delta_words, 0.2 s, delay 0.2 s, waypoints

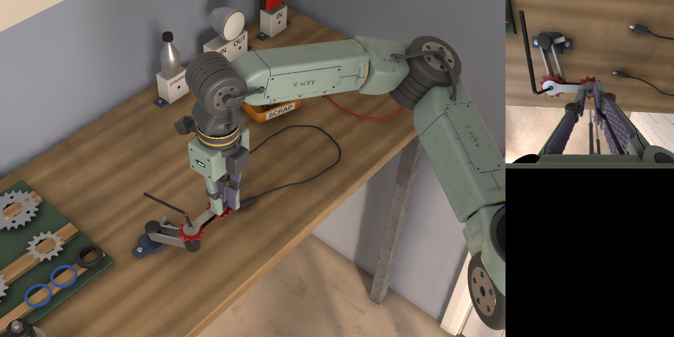R -52 842 729, 0 100 0, 64 0 77, 14. Camera 940, 0 72 69, 100 0 0

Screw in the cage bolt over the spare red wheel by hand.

R right 1 away 6 ccw 53
